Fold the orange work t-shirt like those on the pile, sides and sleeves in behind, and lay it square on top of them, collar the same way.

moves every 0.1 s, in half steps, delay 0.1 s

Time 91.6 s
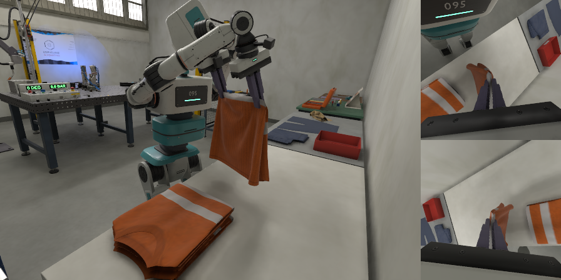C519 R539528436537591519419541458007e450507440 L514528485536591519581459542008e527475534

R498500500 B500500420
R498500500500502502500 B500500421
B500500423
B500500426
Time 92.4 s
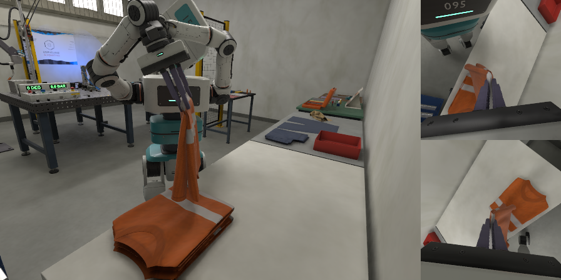C519 R479528411541591501409541499007e402507454 L478528466541591501591459501008e512475504

B500500452
R500498500500500500500 B500500459
L502500500 B500500466
R502500502 B500500474
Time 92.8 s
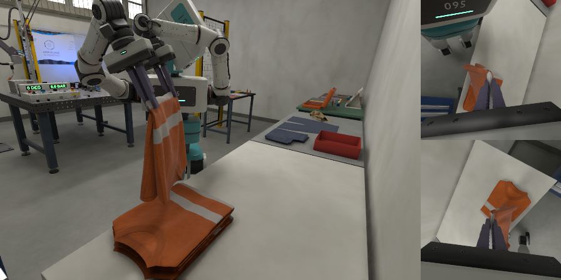C519 R459528409540591495409541512007e390507462 L465528464541591495590459488008e506475497

B500500483
R504500499 B500500491
hold
hold
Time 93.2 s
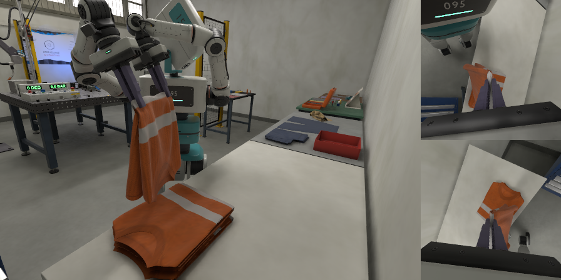C519 R453528409540591493410541516007e387507464 L461528463540591493590459484008e504475495

hold
hold
hold
hold
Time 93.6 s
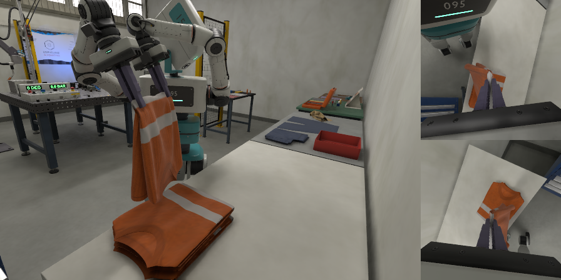C519 R453528409540591493410541516007e387507464 L462528463540591493590459484008e504475495

hold
hold
hold
hold
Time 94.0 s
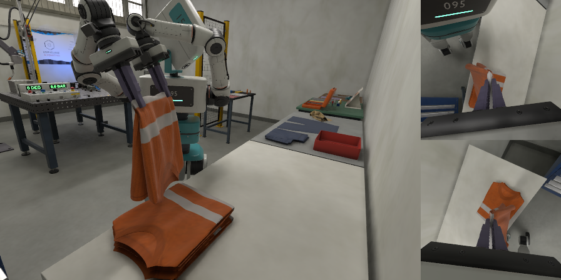C519 R453528409540591493410541516007e387507464 L462528463540591493590459484008e504475495

hold
hold
hold
hold
